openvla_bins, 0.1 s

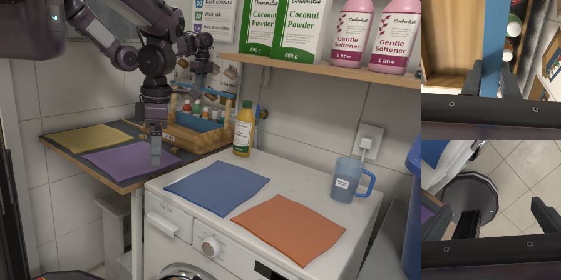R -131 25 700, -9 93 35, 19 36 -91, 110. L -46 -238 1350, -9 93 35, 63 -22 74, 23. Base. Camera 1321, 8 -93 -35

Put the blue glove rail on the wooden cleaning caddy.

128 128 128 128 128 128 255 128 130 128 128 128 128 0 128 128 128
